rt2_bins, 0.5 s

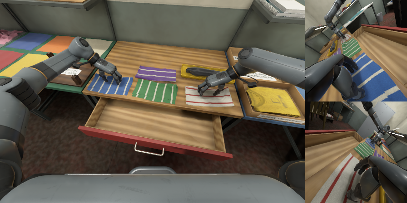R 524 -305 809, 1 3 -100, 6 100 3, 60, tips 17 9 123, 27 85 125, 6 85 125, -13 40 67. L 620 241 808, 0 -3 -100, 17 98 -2, 59, tips 17 -9 123, 27 -85 125, 6 -85 125, -13 -40 67. Base. Head 0 55. Camera 122 0 1304, 57 0 -82, 0 -100 0

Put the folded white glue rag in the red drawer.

0 128 128 118 128 128 128 96 128 128 128 128 128 128 128 128 128 128 128 128 129 129 118 128 128 128 97 128 128 128 128 128 128 128 128 128 128 128 128 128 128 128 128 128
